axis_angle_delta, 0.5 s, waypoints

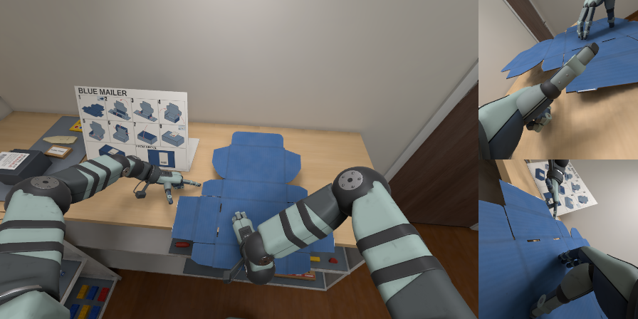R 418 34 833, 34 1 -94, 85 44 31, 81, tips 13 -11 103, 18 89 104, 4 90 106, -11 90 102. L 547 273 816, -14 -17 -98, -50 86 -8, 47, tips 103 -16 35, 22 -116 87, 5 -34 54, -8 -32 50. Base. Head 6 49. Camera 131 10 1511, 66 7 -75, 11 -99 0

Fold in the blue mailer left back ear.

right position: 0.0 0.0 -0.3; gripper: 7.4; thumb: 0.2 0.4 0.2; index: 0.0 0.0 0.0; middle: -0.1 -0.1 -0.1
left position: 0.3 -6.8 -1.2; rotation: -0.96 -0.28 -0.01 9.4; gripper: 4.5; thumb: 0.0 0.1 0.1; index: 0.0 0.0 0.0; middle: 0.0 0.0 0.0; ring: 0.0 0.0 0.0
base: 0.0 0.0 0.0
